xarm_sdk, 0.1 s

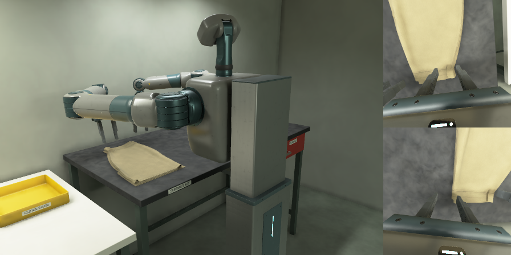R 750 -78 955, -1 5 -100, 10 99 5, 60. L 733 127 949, -2 -13 -99, 8 99 -13, 58. Base. Camera -686 859 1432, 71 -66 -27, -68 -73 -2
right.set_servo_cartesian([750.1, -78.1, 954.9, 176.9, -0.7, 174.1])
right.set_gripper_position(401)
left.set_servo_cartesian([733.3, 127.2, 948.8, -172.7, -0.8, 175.5])
left.set_gripper_position(384)
base.move(0.0, 0.0, 0.0)

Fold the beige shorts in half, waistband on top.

right.set_servo_cartesian([768.7, -46.2, 925.7, 175.5, -0.3, 179.6])
left.set_servo_cartesian([764.2, 132.7, 923.6, -174.5, -0.2, 180.0])
